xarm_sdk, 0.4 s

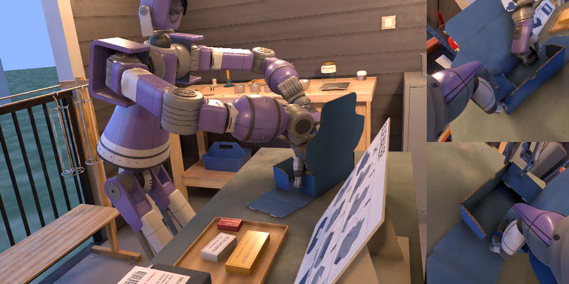R 542 -117 12, -8 -23 -97, 28 93 -25, 0, tips 20 33 107, 21 48 102, 6 45 62, -10 43 56. L 541 78 74, 12 -14 -98, -79 58 -18, 28, tips 15 -15 124, 15 -74 125, 6 -43 72, -10 -41 65. Base. Camera 763 -1093 468, -43 86 -28, 90 41 -11
right.set_servo_cartesian([542.1, -116.7, 11.9, -165.6, -0.5, 163.0])
right.set_gripper_position(0)
right.move_thumb(20.2, 33.1, 107.0)
right.move_index(20.5, 47.9, 102.0)
right.move_middle(6.4, 44.7, 62.3)
right.move_ring(-9.9, 43.0, 55.6)
left.set_servo_cartesian([541.1, 78.2, 74.0, -169.6, -2.7, -126.6])
left.set_gripper_position(248)
left.move_thumb(15.0, -15.5, 124.5)
left.move_index(14.8, -74.0, 125.5)
left.move_middle(6.3, -43.1, 72.3)
left.move_ring(-9.9, -40.8, 64.8)
base.move(0.0, 0.0, 0.0)

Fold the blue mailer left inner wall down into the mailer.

right.set_servo_cartesian([538.9, -115.7, -0.2, -165.2, -0.9, 163.6])
right.move_thumb(19.7, 52.4, 96.4)
right.move_index(22.6, 35.9, 97.2)
left.set_servo_cartesian([544.8, 81.2, 58.0, -179.6, -11.8, -129.2])
left.set_gripper_position(219)
left.move_thumb(15.1, -17.5, 124.4)
left.move_index(15.2, -71.1, 125.5)
left.move_middle(6.2, -43.5, 71.8)
left.move_ring(-9.8, -40.8, 64.5)
base.move(0.0, 0.1, 0.0)
